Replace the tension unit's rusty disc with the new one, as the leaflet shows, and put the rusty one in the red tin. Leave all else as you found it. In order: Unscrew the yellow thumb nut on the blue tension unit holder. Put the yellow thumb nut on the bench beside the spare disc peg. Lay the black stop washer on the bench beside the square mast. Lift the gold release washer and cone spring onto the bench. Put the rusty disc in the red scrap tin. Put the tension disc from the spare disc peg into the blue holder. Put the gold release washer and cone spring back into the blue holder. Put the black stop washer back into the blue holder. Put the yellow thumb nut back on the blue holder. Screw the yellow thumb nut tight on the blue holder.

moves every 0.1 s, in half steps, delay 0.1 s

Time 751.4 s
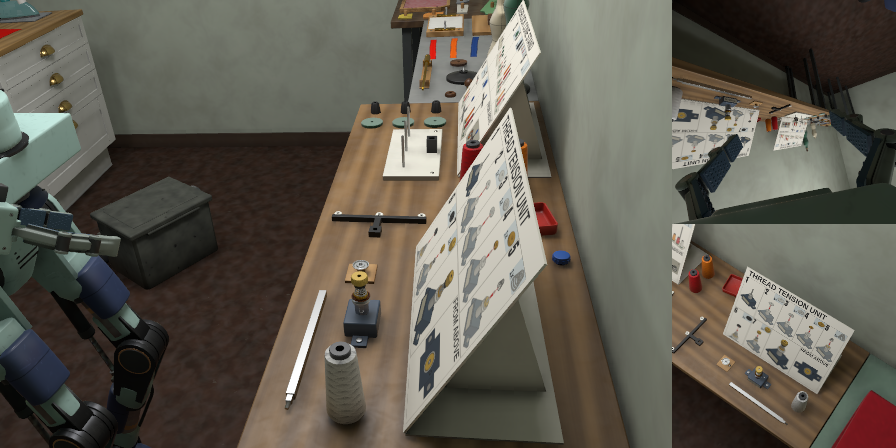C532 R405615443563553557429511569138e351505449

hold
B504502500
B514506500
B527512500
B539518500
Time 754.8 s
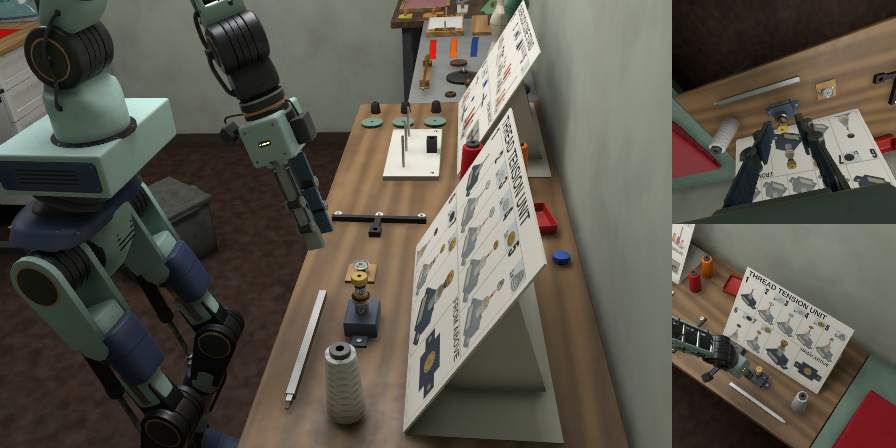C532 R485625451528594483526510596039e426493505

R504502499
R500500500500500500500
hold
hold
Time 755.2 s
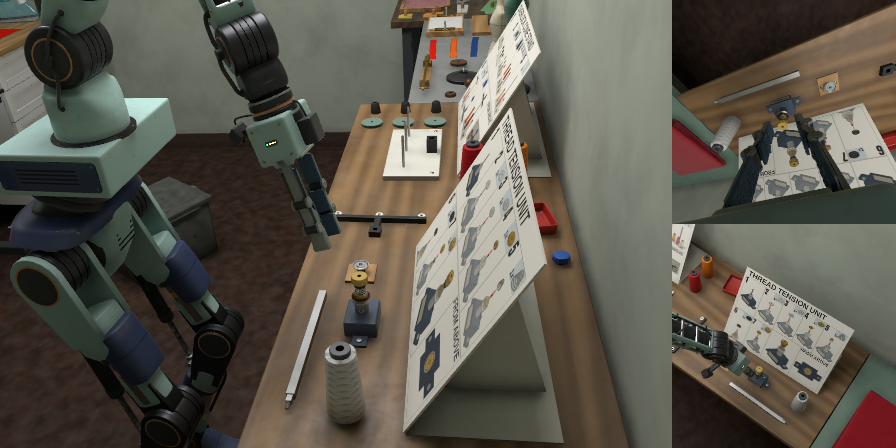C532 R486625451528594482527511596040e427493505

hold
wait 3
R506504495501502502500
R514508489505504506500
R527514483511508514500
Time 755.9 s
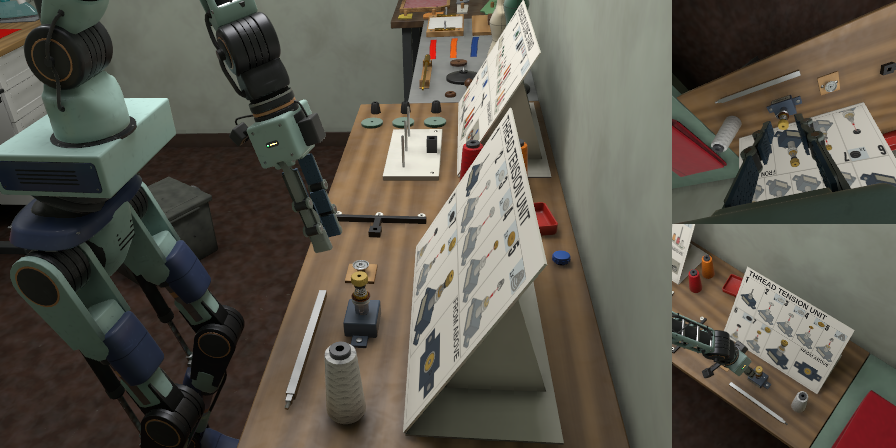C532 R487626450526595483528510596039e429495505

R535518477515512521500
R537522475518512524500
R533524478517512522500
R528532481515512521500
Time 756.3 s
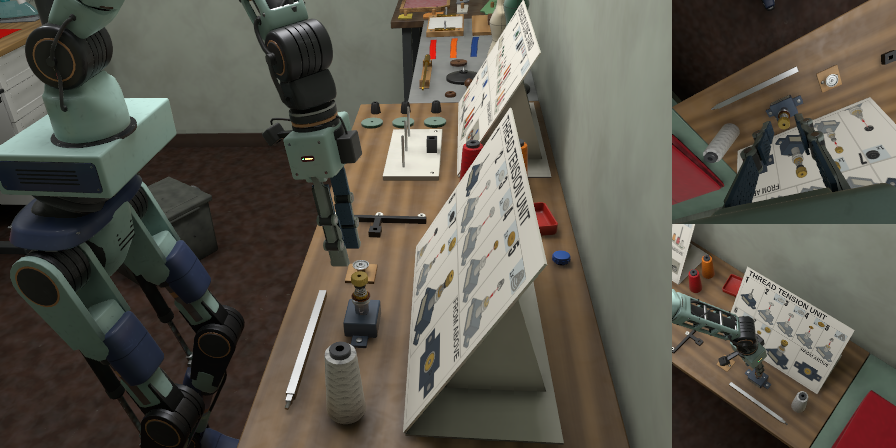C532 R495630445508599494535503594040e445507504

R520538487513510518500
R511536492507506510500
R503530498
R500522500
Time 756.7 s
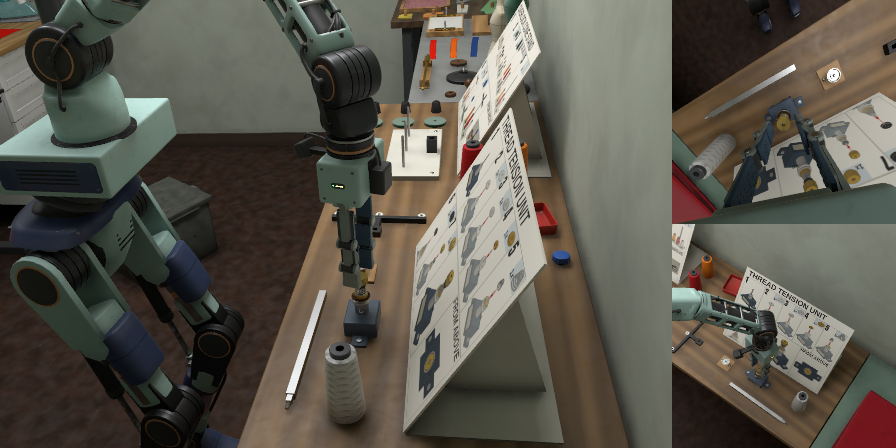C532 R498638443499600500539500592039e453518499

R500518500
hold
hold
hold
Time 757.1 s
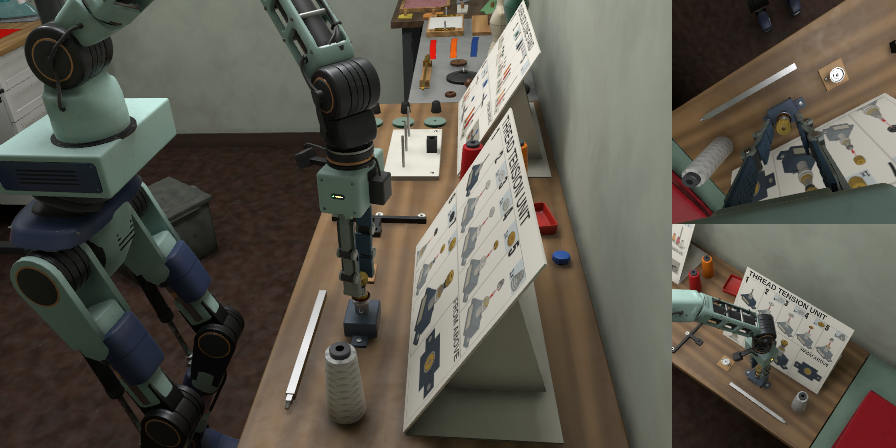C532 R498640443500600500539500592040e454519499

R500500500500500500478
hold
hold
hold
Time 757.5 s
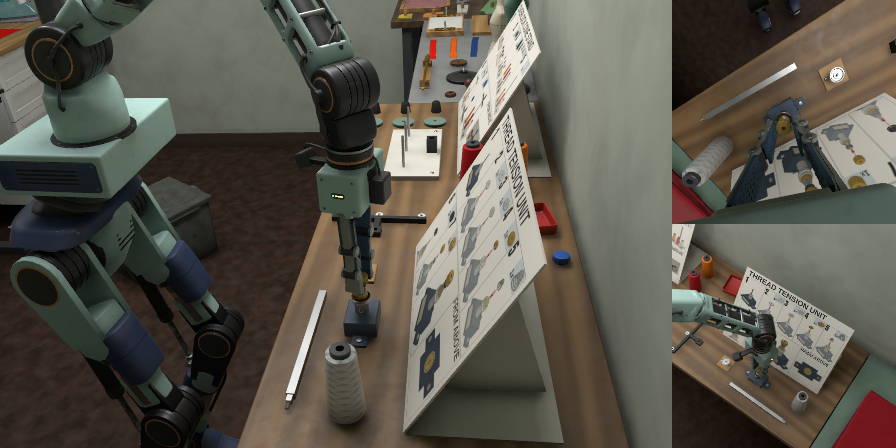C532 R498640443500600500539500592023e454519499

hold
hold
R500500500500492500492
R500500500502454499500
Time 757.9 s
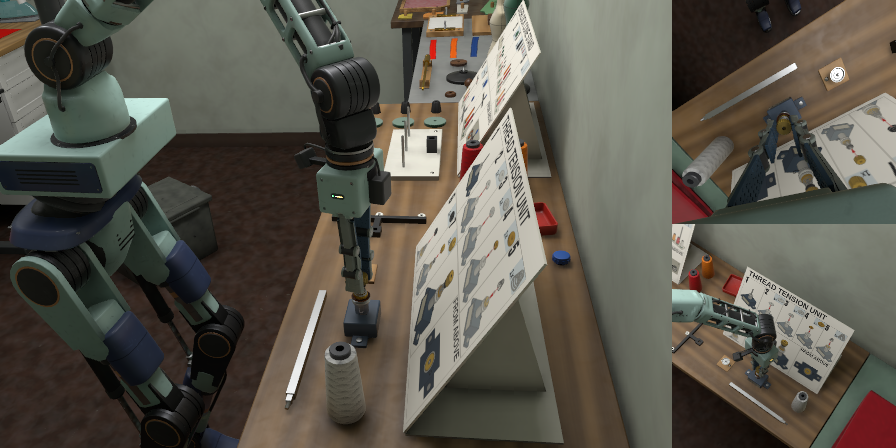C532 R498640443500600500537500593023e454519499

R501500502503412500500
R501500502501392502500e477486465
R501500502501388502500
R500500503503390500500
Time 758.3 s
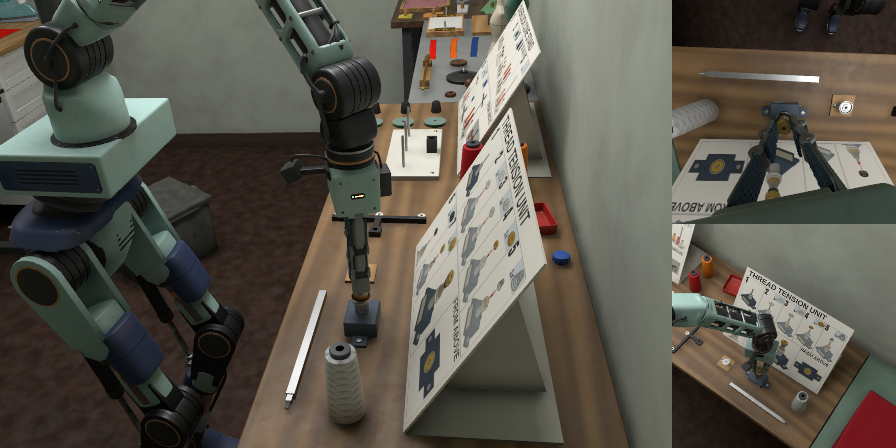C532 R498640443499600499465501594023e450516492

R500500503503390500500
R500500503503390500500
R500500503503390500500
R500500503504390502500
